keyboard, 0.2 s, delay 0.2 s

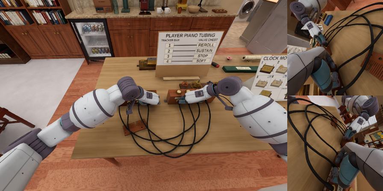R 283 557 413, 4 91 41, -100 6 -2, 7, tips 25 39 133, 27 77 135, 8 55 96. L 31 557 400, -8 91 40, -100 -6 -7, 6, tips 24 -39 133, 27 -77 136, 9 -55 92. Base. Head -8 50. Camera 1402, 0 77 64, 100 0 0

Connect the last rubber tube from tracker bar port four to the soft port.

R> r8 s2 z2 thumb 0 -1 0 L> r8 s2 thumb 0 1 0 index -1 -1 1
